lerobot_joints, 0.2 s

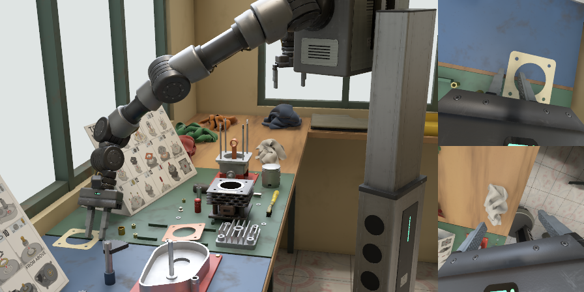R joints 106 40 -124 110 -64 4 7, 490 -310 1089, 0 0 -100, -50 -86 0, 110. L joints 56 42 -120 29 -54 2 34, 391 707 823, -25 44 -87, 87 49 0, 30. Torso joints 922. Base. Camera -723 1390 1435, 66 -70 -28, -73 -69 -1
{"right_j1.pos": 106.1, "right_j2.pos": 40.0, "right_j3.pos": -124.4, "right_j4.pos": 109.9, "right_j5.pos": -63.8, "right_j6.pos": 3.7, "right_j7.pos": 7.1, "right_grip.pos": 100, "left_j1.pos": 55.8, "left_j2.pos": 41.6, "left_j3.pos": -120.4, "left_j4.pos": 29.1, "left_j5.pos": -53.8, "left_j6.pos": 1.7, "left_j7.pos": 33.8, "left_grip.pos": 27, "t1.pos": 922.2, "forward.pos": 0.0, "left.pos": 0.0, "turn_left.pos": 0.0}

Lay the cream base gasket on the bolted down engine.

{"right_j1.pos": 106.1, "right_j2.pos": 40.0, "right_j3.pos": -124.4, "right_j4.pos": 109.8, "right_j5.pos": -63.8, "right_j6.pos": 3.7, "right_j7.pos": 7.1, "right_grip.pos": 100, "left_j1.pos": 55.5, "left_j2.pos": 41.2, "left_j3.pos": -120.5, "left_j4.pos": 28.3, "left_j5.pos": -53.6, "left_j6.pos": 2.1, "left_j7.pos": 33.7, "left_grip.pos": 27, "t1.pos": 922.2, "forward.pos": 0.0, "left.pos": 0.0, "turn_left.pos": 0.0}
